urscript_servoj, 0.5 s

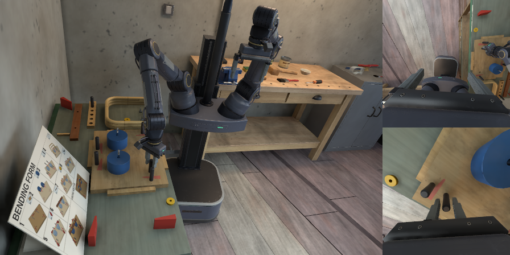R joints 25 42 15 94 -42 48 55, 492 -321 817, 0 0 -100, -64 -77 0, 30. L joints -41 35 -3 42 -15 115 33, 446 21 1259, 0 0 -100, 0 -100 0, 110. Torso joints 496. Base. Camera 1370 -349 1601, -83 17 -54, 9 98 16
servoj([0.4402, 0.7344, 0.2658, 1.6326, -0.7307, 0.8407, 0.9596]) # right
rq_move(186) # right
servoj([-0.7147, 0.6113, -0.0526, 0.7314, -0.2685, 2.0071, 0.5798]) # left
rq_move(0) # left
set_torso([0.496])
set_base([0.000, 0.000, 0.0000])

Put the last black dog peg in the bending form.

servoj([0.4561, 0.5358, 0.3194, 1.6563, -0.6194, 0.9964, 0.8622]) # right
rq_move(179) # right
servoj([-0.7153, 0.6105, -0.0526, 0.7326, -0.2686, 2.0066, 0.5805]) # left
set_base([0.000, 0.000, 0.0001])
